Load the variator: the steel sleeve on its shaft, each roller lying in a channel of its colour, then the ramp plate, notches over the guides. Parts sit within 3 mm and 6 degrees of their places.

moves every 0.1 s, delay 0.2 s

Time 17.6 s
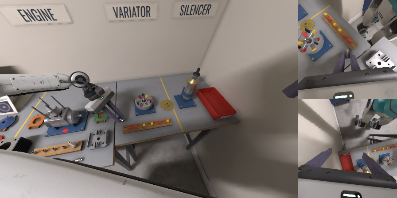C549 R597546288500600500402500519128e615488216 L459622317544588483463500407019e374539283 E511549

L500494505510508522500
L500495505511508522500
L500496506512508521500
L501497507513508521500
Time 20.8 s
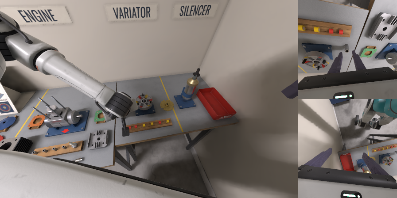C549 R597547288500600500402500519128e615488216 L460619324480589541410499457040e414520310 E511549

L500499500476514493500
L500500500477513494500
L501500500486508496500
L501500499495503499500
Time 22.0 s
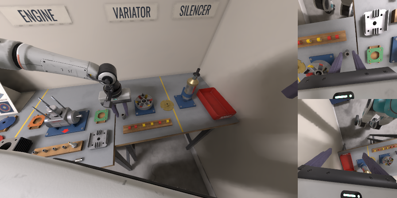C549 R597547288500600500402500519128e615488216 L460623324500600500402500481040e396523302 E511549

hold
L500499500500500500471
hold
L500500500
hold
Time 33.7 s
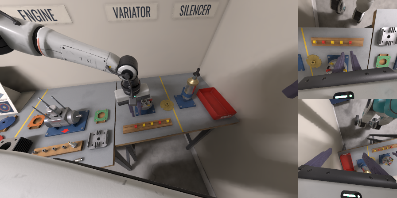C549 R597546288500600500402500519128e615488216 L480615317500600500405500468023e412517308 E511549

L499513496
L499507500
L500502500
hold
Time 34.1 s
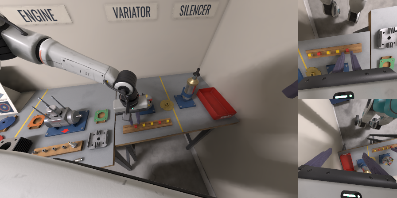C549 R597546288500600500402500519128e615488216 L479622311500600500402500480023e412520309 E511549

hold
L500505500500501500500e503500501
L500510500500502500500e505502502
L500510500
L500507500
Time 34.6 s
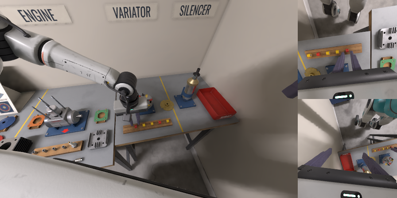C549 R597546288500600500402500519128e615488216 L479623311500600500402500481023e413520310 E511549

L500504500
hold
hold
L500500500500500500485
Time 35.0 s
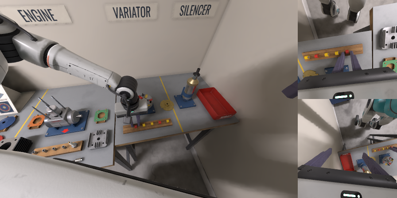C549 R597546288500600500402500519128e615488216 L479626311500600500402500482023e414522310 E511549

hold
hold
hold
hold
hold
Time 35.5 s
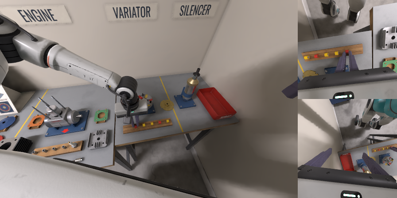C549 R597546288500600500402500519128e615488216 L479626311500600500402500482012e414522310 E511549

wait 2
L500491500
L501481502500502500500
L503475510500508500500
L506472519500513500500
L509470529499516500500
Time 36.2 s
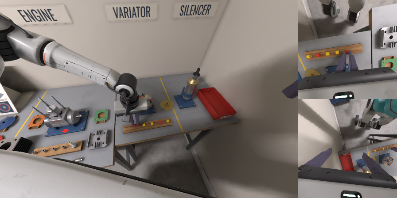C549 R597546288500600500402500519128e615488216 L479622311500600501401500483012e413520309 E511549

L511471537500517501500
L512479542500517501500
L513489544500517500500e518502506
L511499537501517500500
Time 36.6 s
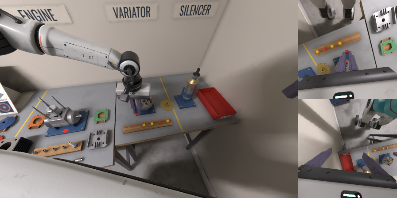C549 R597546288500600500402500519128e615488216 L483610323500600500400500505012e414516309 E511549

L508506528501516500500
L505511515501510500500
L502511505
L500507500501501500500
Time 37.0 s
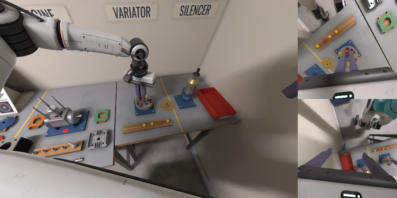C549 R597547288500600500402500519128e615488216 L487609340499600499405500532012e422520312 E511549

hold
hold
hold
L500504500
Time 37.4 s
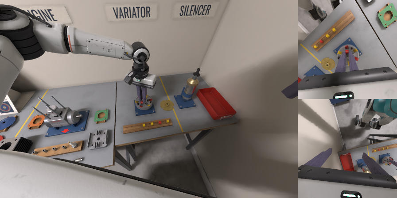C549 R597547288500600500402500519128e615488216 L488611340500600500406499533012e422521312 E511549

L499508501
L500509501
L500507500500499499510
L500504500500499500504
L500501500500500500500
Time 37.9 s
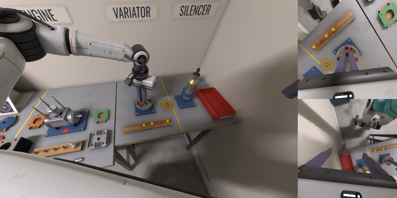C549 R597547288500600500402500519128e615488216 L488614340500600500406500533012e422523313 E511549

hold
L500500500
hold
hold
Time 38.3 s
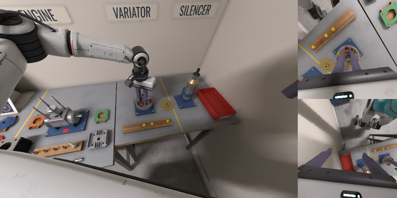C549 R597547288500600500402500519128e615488216 L488615340500600500406500533019e422523313 E511549

hold
L500491500
L500483498500499500507
L501485488500493500500
L502492475500486500500
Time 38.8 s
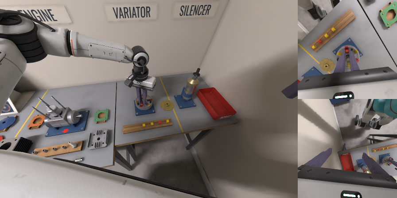C549 R597547288500600500402500519128e615488216 L488614340500600500406500533016e422522312 E511549

L503500464500484500500e497488496
L503507457500483500500
L504513455500483500500
L504517457499483500500
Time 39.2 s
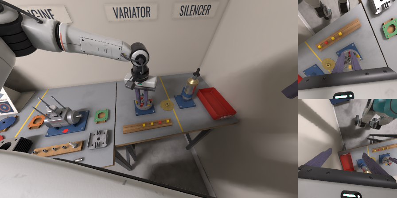C549 R597547288500600500402500519128e615488216 L489610331500600500401500517023e420518311 E511549

L503520464499483500500
L502520474499484500500
L501517486499490500500
L501513495
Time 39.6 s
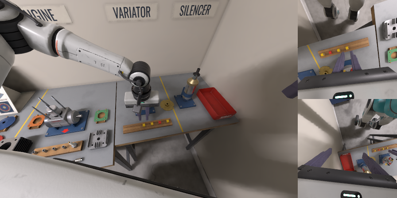C549 R597546288500600500402500519128e615488216 L490617313500600501400500491023e422517311 E511549

L500508499500500500500
hold
hold
hold
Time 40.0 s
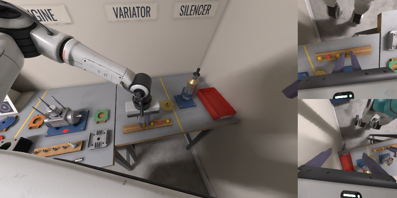C549 R597546288500600500402500519128e615488216 L490622309500600500402500482023e424520312 E511549

L501504501e502498500
L501508501
L500508500
L500507500
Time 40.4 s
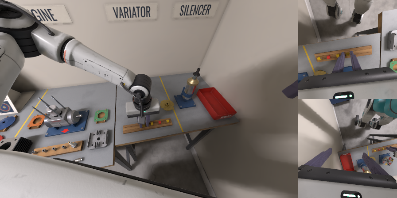C549 R597546288500600500402500519128e615488216 L491624309500600500402500482023e425519312 E511549

L500504500
hold
hold
L500500500500500500484
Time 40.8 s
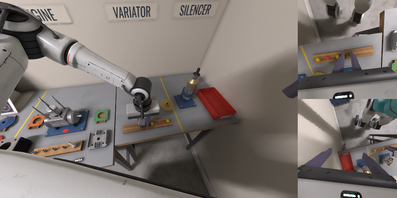C549 R597546288500600500402500519128e614488216 L491626309500600500402500482023e426521313 E511549

hold
hold
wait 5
L500491500
L500482501500498500500
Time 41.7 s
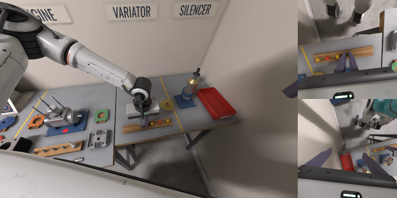C549 R597546288500600500402500519128e614488216 L491626309500600500402500482012e426521313 E511549

L498477508500483500500
L496475518500467500500
L496474527500459500500
L495475532500458500500e493486494
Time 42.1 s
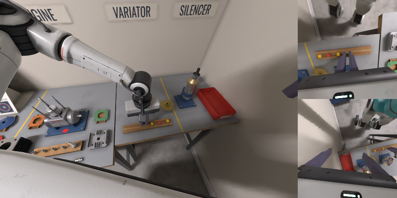C549 R597546288500600500402500519128e614488216 L490619310500600500404500472012e424517312 E511549

L494479536500459500500e495488495
L493484540500459500500e498492497
L492491542501459500500e501498500
L493497541501459500500e504502502
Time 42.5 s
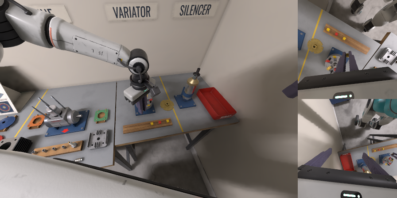C549 R597546288500600501402500519128e614488216 L488608326500600499445500416012e420512309 E511549

L495503533501459500500e507504503
L496507524501462500500e508502502
L498510513501477500500e506503502
L499511505501492500500
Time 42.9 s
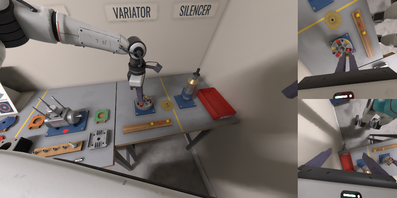C549 R597547288500600500402500519128e615488216 L485607341500600500498500400012e422513310 E511549

L500508500
hold
hold
hold
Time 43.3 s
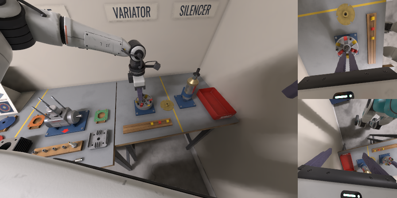C549 R597546288500600500402500519128e615488216 L484611344500600500519500402012e424514311 E511549

L500504500
L500508500
L500509500
L500507500500500500510
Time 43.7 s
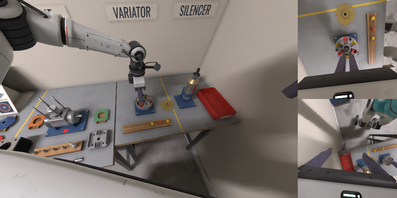C549 R597546288500600500402500519128e615488216 L484612344500600500518500402012e424515311 E511549

L499504500500500500504
hold
hold
hold
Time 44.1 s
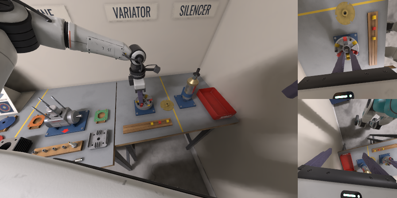C549 R597546288500600500402500519128e615488216 L484615344500600500518500402022e424516311 E511549

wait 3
L500492500
L501484498500503500507
L505484491500518500500
L510489483500533500500
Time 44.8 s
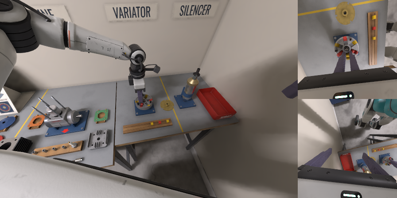C549 R597546288500600500402500519128e615488216 L484614344500600500518500402016e424516311 E511549

L514496475500540500500
L517502469499541500500e507499501
L518507467499541501500
L519509467500541501500
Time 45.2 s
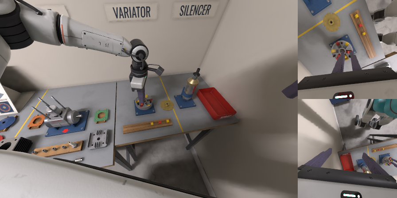C549 R597546288500600500402500519128e615488216 L488609337500600501477501403023e423514310 E511549

L518514468500541500500
L516517470499541500500
L513519476499541500500e513510504
L510518483500539500500
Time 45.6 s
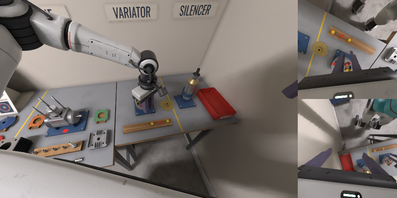C549 R597547288500600500402500519128e614488216 L496613323500600501424500435023e428516312 E511549

L505516491500524500500
L501513497
L500507500
L500502500
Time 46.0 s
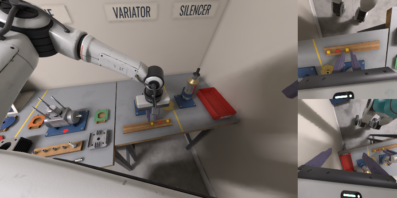C549 R597546288500600500402500519128e614488216 L501620315499600501402500482023e433520313 E511549

L500500500500500500500
hold
L499501501
L499505501
L499509500
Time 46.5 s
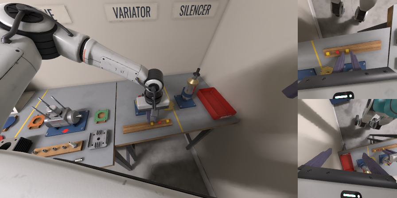C549 R597546288500600500402500519128e615488216 L501622315500600500402500483023e434521314 E511549

L500509500
L500507500
hold
L500501500
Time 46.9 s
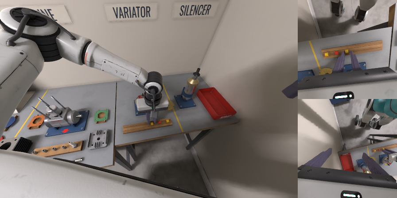C549 R597546288500600500402500519128e615488216 L500625315500600500402500482023e434523314 E511549

L500500500500500500485
hold
hold
hold
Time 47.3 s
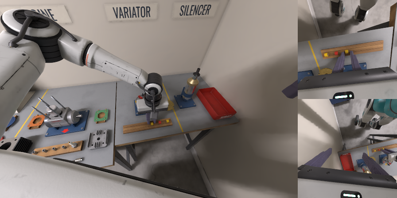C549 R597546288500600500402500519128e615488216 L500626315500600500402500482023e434524314 E511549

hold
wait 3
L500491500
L500482502500498500500
L498475508500492500500
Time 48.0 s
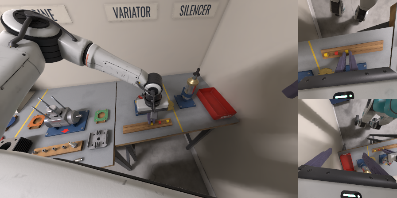C549 R597546288500600500402500519128e614488216 L500625315500600500402500482012e434523314 E511549

L495471515500486500500
L493469524500483500500
L491471532500483500500e489487495
L488480538500483500500e492493497
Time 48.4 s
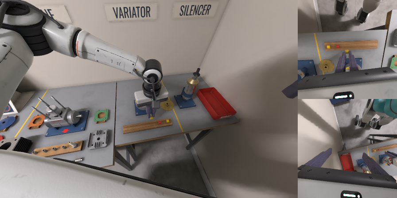C549 R597546288500600500402500519128e615488216 L499614320500600500405500468012e431519313 E511549

L487490541500483500500e495501500
L489500535500483500500e499503501
L492506526500484500500e502505502
L497510514501490500500
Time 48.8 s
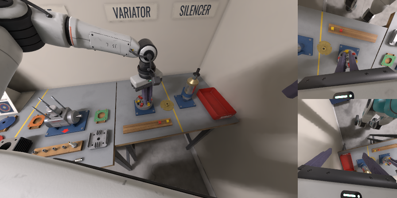C549 R597546288500600501402500519128e615488216 L494607336500600500417500444012e427516312 E511549

L499511504
L500507500
hold
hold
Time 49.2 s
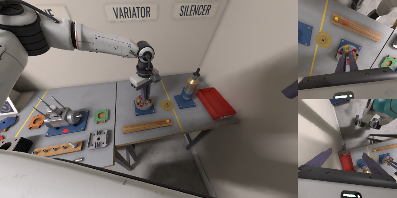C549 R597547288500600500402500519128e615488216 L492611341500600500424500435012e428519313 E511549

L500505500
L500509500
L500510500
L500507500500500500510
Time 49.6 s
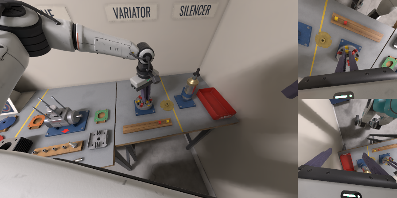C549 R597547288500600500402500519128e615488216 L492613341500600500424500435012e428519313 E511549

L500504500500500500504
hold
hold
hold
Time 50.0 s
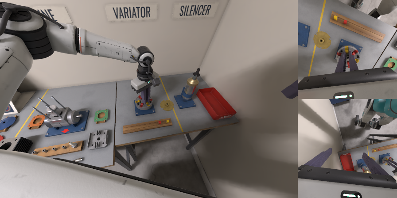C549 R597547288500600500402500519128e615488216 L492615341500600500424500435014e428521313 E511549

hold
hold
hold
L500491500
L501483499500501500507
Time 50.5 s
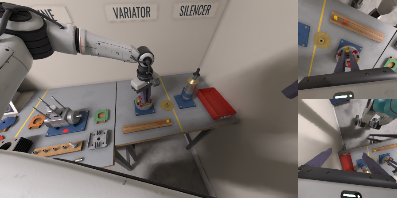C549 R597547288500600500402500519128e615488216 L492615341500600500424500435016e428521313 E511549

L507484491500507500500
L514491480500514500500
L522500472500517500500
L526507467500517500500
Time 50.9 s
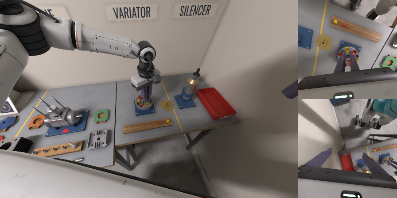C549 R597547288500600500402500519128e615488216 L495610339500600500420500441016e428518313 E511549

L527514465500517500500
L526517466500517500500
L521520472499517500500e523507501
L516520480499516500500e519508501
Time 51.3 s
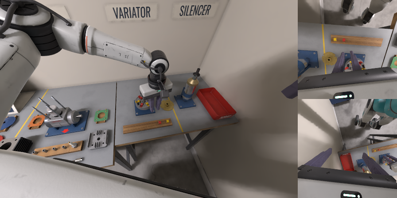C549 R597547288500600500402500519128e615488216 L506614324500600501407500464023e435519313 E511549

L509517489500510500500
L503513496
L499507500
hold
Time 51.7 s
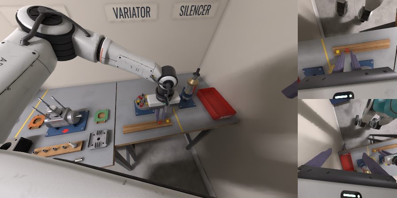C549 R597547288500600500402500519128e614488216 L511622317500600500402500482023e443522314 E511549

hold
hold
L500505500
L500509501
L501510501
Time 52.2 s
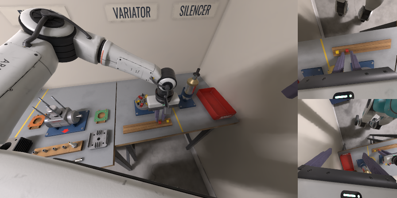C549 R597547288500600500402500519128e615488216 L511623317500600500402500481023e443524314 E511549

L501507500
hold
hold
hold
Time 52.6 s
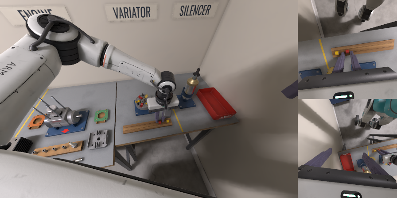C549 R597547288500600500402500519128e615488216 L511626317500600500402500481023e444525314 E511549

L500500501500500500484
hold
hold
hold
hold
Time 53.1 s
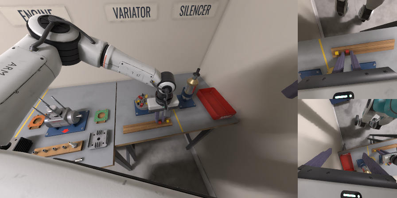C549 R597547288500600500402500519128e615488216 L511626317500600500402500481020e444525314 E511549

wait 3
L500492500
L499483501500497500500
L496476506500482500500
L492474513500467500500
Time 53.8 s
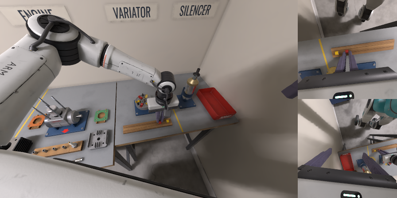C549 R597547288500600500402500519128e615488216 L511625317500600500402500481012e444525314 E511549

L487474521500460500500
L484475526500459500500e486484496
L482479530500459500500e487486496
L481483532500459500500e487491497
